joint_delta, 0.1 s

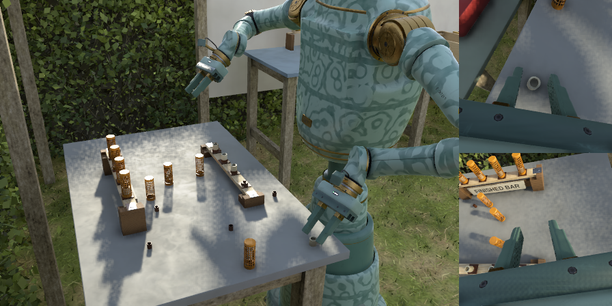R joints 38 75 -55 140 44 -68 -99, 429 -259 222, 74 18 -65, 22 -97 -2, 38. L joints -1 70 -62 133 0 -82 -52, 283 329 31, 67 17 -72, 26 -97 1, 37. Torso joints 433. Base. Camera 740 1080 661, -28 -86 -44, -95 31 0

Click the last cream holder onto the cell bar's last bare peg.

L500486495480487510499500 B500500500
